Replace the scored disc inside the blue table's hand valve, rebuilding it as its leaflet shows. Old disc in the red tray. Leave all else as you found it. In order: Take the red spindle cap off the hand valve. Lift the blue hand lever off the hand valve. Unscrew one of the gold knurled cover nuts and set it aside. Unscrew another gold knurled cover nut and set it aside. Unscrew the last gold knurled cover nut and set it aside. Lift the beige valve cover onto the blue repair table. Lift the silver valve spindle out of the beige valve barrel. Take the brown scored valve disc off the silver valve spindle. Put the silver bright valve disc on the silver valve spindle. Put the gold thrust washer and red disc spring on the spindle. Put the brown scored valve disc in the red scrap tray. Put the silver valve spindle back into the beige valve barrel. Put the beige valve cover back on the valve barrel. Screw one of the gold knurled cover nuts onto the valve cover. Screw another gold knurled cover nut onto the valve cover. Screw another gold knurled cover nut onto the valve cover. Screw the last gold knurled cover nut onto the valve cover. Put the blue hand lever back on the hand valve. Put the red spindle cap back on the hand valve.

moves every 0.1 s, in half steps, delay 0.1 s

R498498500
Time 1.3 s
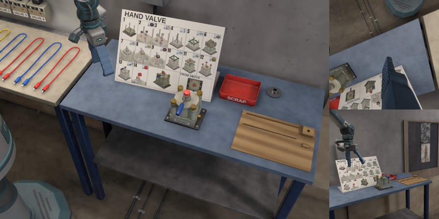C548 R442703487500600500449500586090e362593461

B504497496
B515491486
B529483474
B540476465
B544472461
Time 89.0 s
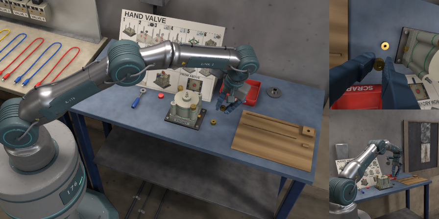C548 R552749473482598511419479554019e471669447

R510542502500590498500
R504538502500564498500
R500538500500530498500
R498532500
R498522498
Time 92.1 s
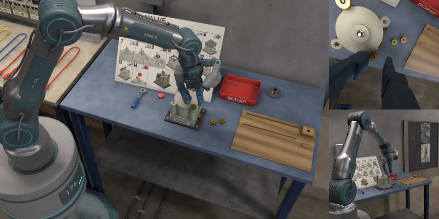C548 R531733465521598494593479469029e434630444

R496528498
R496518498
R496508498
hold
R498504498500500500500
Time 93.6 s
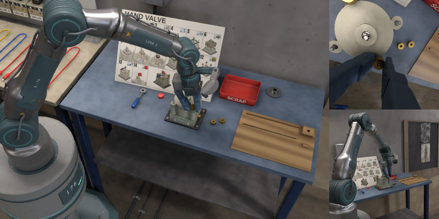C548 R529740466520598498597480490020e436631444

R496500508500388498500
R492500510500388498500
R490500508500386498500
R488500507500382498500
R486500505502378500500
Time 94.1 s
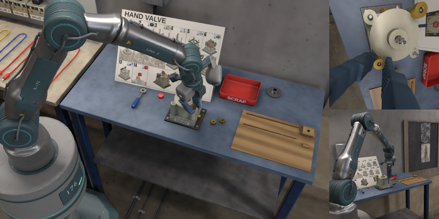C548 R528740468513598516562479576020e437632440

R484500501502378500500
R484500499502378500500
R484500495502378498500
R484500491502378500500
R485500489502378500500
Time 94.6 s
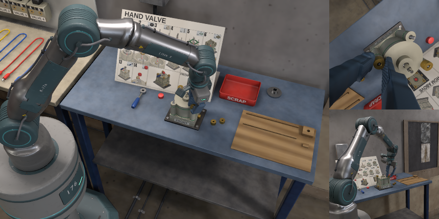C548 R525740469492598519461480590019e445637441

R487500487500378500500
R491500484500378500500
R493502482500378500500
R497502482500378500500
R499502484500378502500
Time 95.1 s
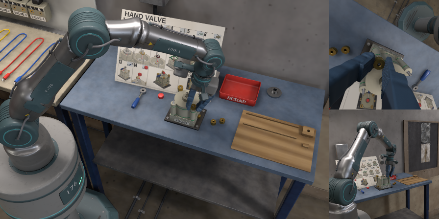C548 R523740467480598502402480506019e449641445

R503502486498378502500
R505502488498378500500
R508502490500378500500
R506502492500402500500
R504502496498446500500
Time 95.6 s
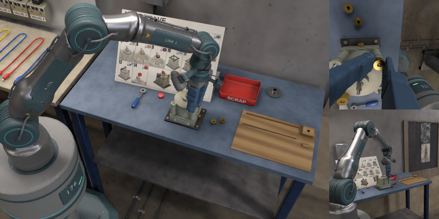C548 R524740464490598483450480416018e447640449

hold
R498502498
hold
R498502498500500500510
hold
hold
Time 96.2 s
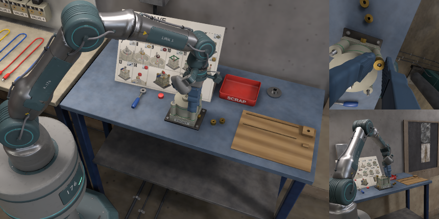C548 R525740464494598481470480407018e445639449

hold
hold
hold
R496502500498506502500
R494496498498520502500
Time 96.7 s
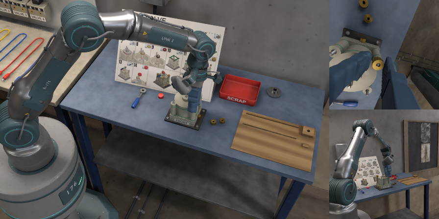C548 R525740463494598481470480407026e445639449

R490492498500548500500
R486492503500586498500
R484494507500612500500
R486496511500620502500
R491496514500622500500
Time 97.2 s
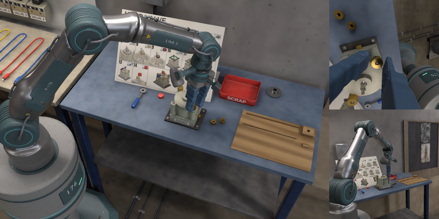C548 R523739464483598488419479446029e447640448

R495496516500622500500
R497496514502622500500
R501496514502620500500
R505496514502620500500
R509496514500622500500
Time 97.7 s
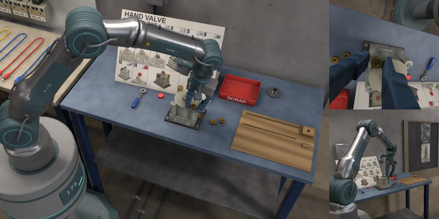C548 R523739468482598510415479548029e448640443

R510496510500622500500
R512496505500622498500
R512498501500622498500
R514496499500622498500
R514496495500620498500
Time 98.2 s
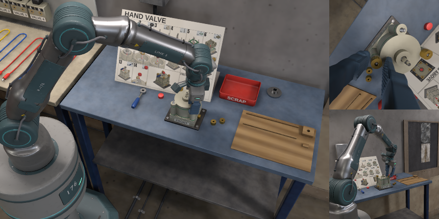C548 R526739470501598520506480598029e442634440

R512496491500618500500
R510500490500610500500
R504508490500590498500
R500510492500564498500
R498504494500532498500
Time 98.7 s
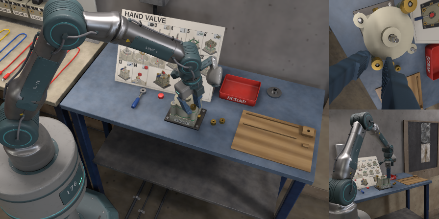C548 R529740468518598512582479553029e436631441

R498502496500510500500
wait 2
R498502500500500500490
R498502500500500500490
R498502500500500500490
hold
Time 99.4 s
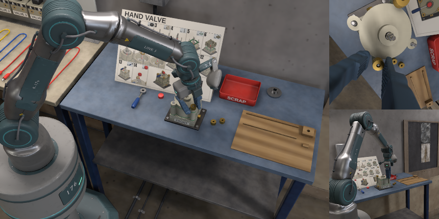C548 R529740468519598510587479545029e435631442

R498502502500500500479
hold
hold
hold
R498502502500482500500
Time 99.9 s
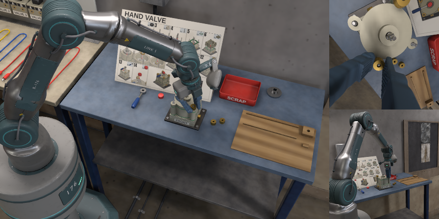C548 R529740468519598510587479545019e435631442

R494502506500442500500
R492502508498404500500
R488502509500386500500
R488500509500380500500
R486500505502378498500
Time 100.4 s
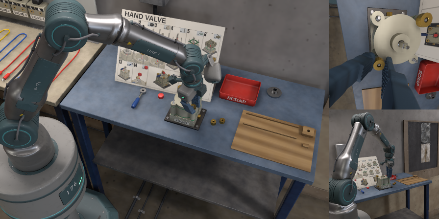C548 R528740469510598518549480585019e438632440

R486500503502378498500
R486500499502378500500
R486500497502376500500
R488500495502376500500
R490500492502378500500
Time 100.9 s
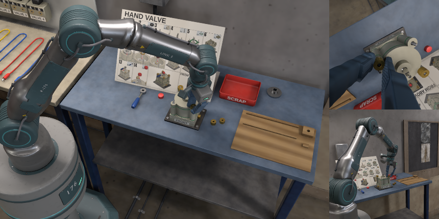C548 R525740469489598517447480583019e446638441

R492500490502378500500
R493500488502378502500
R495500488500378502500
R499500486500378502500
R501500488500378502500
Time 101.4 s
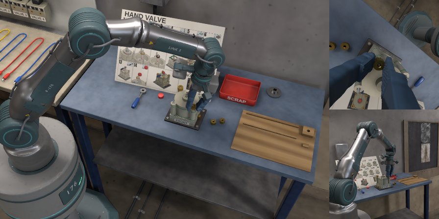C548 R523740466480598498402480492019e449642446

R503500488500378502500
R506502490500378502500
R508502492500388502500
R504502496500430502500
hold
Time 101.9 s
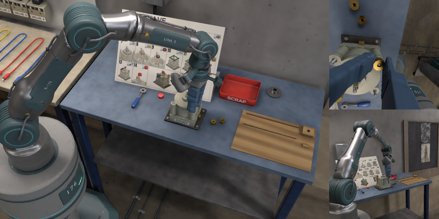C548 R525740464492598481460480411019e446639449

R498502498500494500500
hold
hold
R498502498498500502510
hold
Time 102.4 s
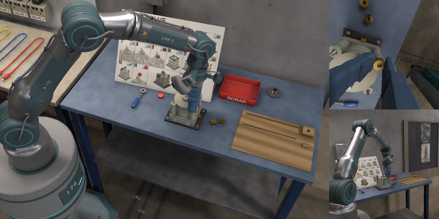C548 R525740463494598481470480407019e445639449

R498502498500498500500
hold
hold
hold
R496502502498504500500
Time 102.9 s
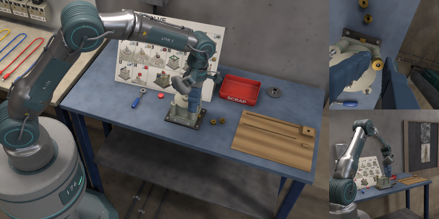C548 R525740463494598481471480407026e445639449

R494496498498516500500
R490492498500538502500
R488492501500574502500
R484492505500604500500
R486496509500618500500
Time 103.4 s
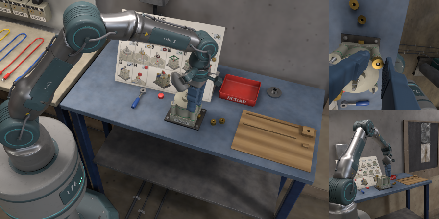C548 R524739463489598483445480419029e446640448

R489496513500622500500
R493496514500622502500
R495496516502622500500
R501496514502622500500
R503496514502622500500
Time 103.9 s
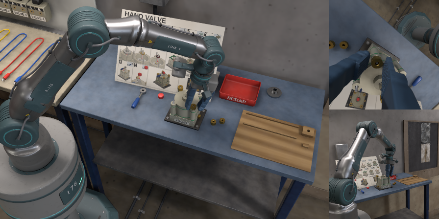C548 R522739467480598502403479512029e448640445

R507498512500620500500
R509496512500620500500
R512496507500622500500
R514496503500622498500
R514496499500622498500
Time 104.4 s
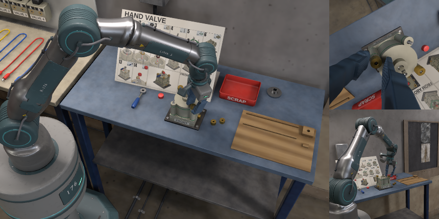C548 R525739470492598519467479592029e444636441

R512496497500620498500
R512498493500618498500
R512498491500614498500
R505504488500598500500
R500510490500574500500
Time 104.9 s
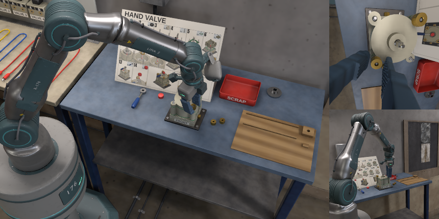C548 R529739469514598515566479572029e437631441

R498508492500542498500
hold
hold
hold
R498500500500500500490
R498500500500500500490
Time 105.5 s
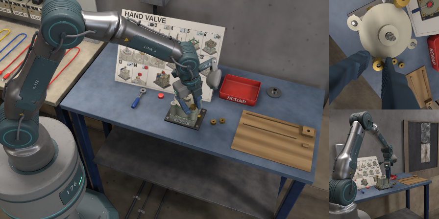C548 R529740468519598510587478545029e435630442

R498500500500498500490
R498500502500498500473
R498500502500500500500
hold
hold
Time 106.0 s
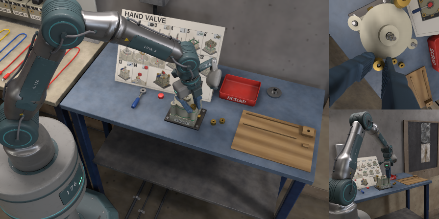C548 R529740468519598510587479545020e435630442

hold
R498500504500476500500
R494500506500434500500
R490500508500400500500
R488500509500384500500
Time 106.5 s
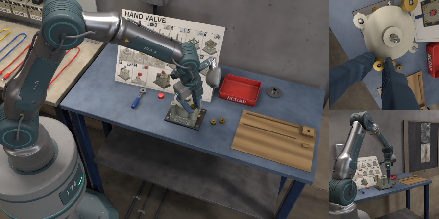C548 R528740468517598513576479562019e436631441

R486500507500378500500
R486500505502378500500
R486500503502378500500
R486500499502378500500
R486500497502378500500
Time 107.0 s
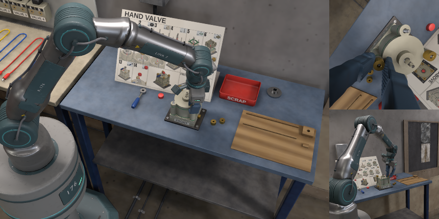C548 R526740469496598520483480597019e443635440

R488500493502378500500
R490500490502376500500
R492500490502376500500
R493500488502378500500
R497500488502378502500
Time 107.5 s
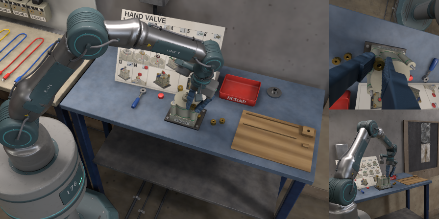C548 R523740467481598506406480529019e449641444

R499500488500378502500
R501500488500378502500
R504500490500378502500
R506500490500378502500
R506500494500396500500
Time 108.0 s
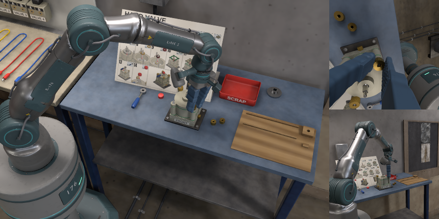C548 R524740464486598486431480431019e448641448

R502500496498440500500
hold
hold
R496500498500498502510
hold
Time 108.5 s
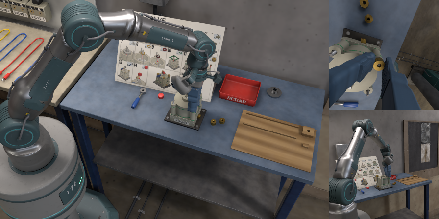C548 R525740463495598481470480407019e445639449

hold
R498504502498500500500
R498502500498502500500
R494496498498512500500
R492490496500530502500
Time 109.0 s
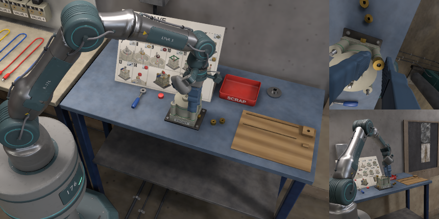C548 R525740463494598481470480407027e445639449

R490490498500564500500
R486492503500598500500
R484496509500616500500
R489496513500620500500
R491496514500622502500
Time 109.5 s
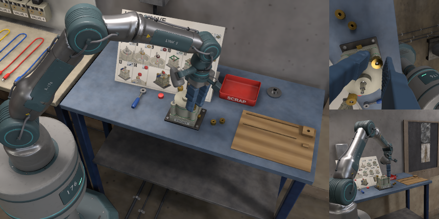C548 R523739464484598488420480444029e447640447

R495496516502622502500
R499496516502622500500
R503496514500620500500
R507496512500622500500
R509498512502622498500
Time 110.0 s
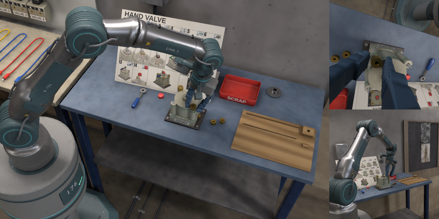C548 R523738468482598509414479547029e447639443

R510496508502622498500
R512496503500620500500
R514496501500620500500
R514498499500622500500
R512496495500620498500
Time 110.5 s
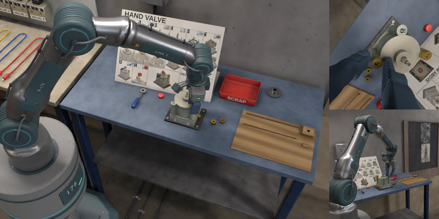C548 R526738470500598521503479598029e441634440

R512496491500616498500
R506502490500602498500
R501510488500582500500
R500510492500552500500
R498504494498522500500
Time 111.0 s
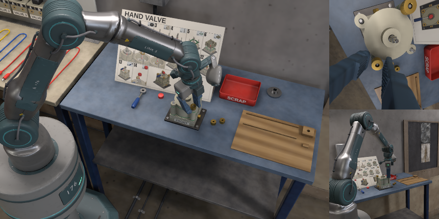C548 R529739468518598512582479554029e435631441

hold
R498498500
R498498500500500500471
hold
hold
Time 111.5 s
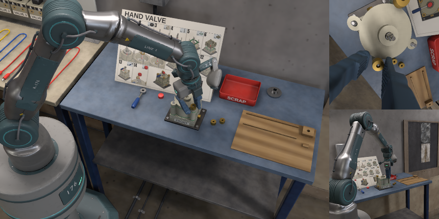C548 R529740468518598509587479545029e435631442

hold
R498498502500498498500
R496498504500468500500
R494498508500426500500
R490498508502396500500
